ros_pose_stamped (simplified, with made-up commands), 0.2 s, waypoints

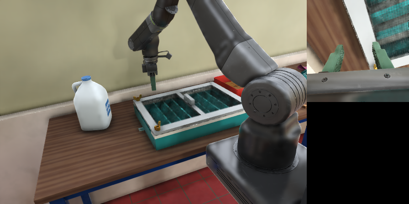R 642 134 127, 0 0 -100, -97 26 0, 52. Base. Camera -301 420 533, 86 -25 -45, -33 -94 -9
pose: {position: {x: 0.6422, y: 0.1341, z: 0.1272}, orientation: {x: 0.608, y: -0.794, z: -0.002, w: 0.000}}
gripper: {position: 0.0522}
base: {forward: 0.0000, left: 0.0000, turn_left: 0.000}

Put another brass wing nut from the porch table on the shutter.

pose: {position: {x: 0.6550, y: 0.0740, z: 0.1268}, orientation: {x: 0.653, y: -0.758, z: -0.002, w: 0.001}}
base: {forward: 0.0000, left: 0.0002, turn_left: 0.000}
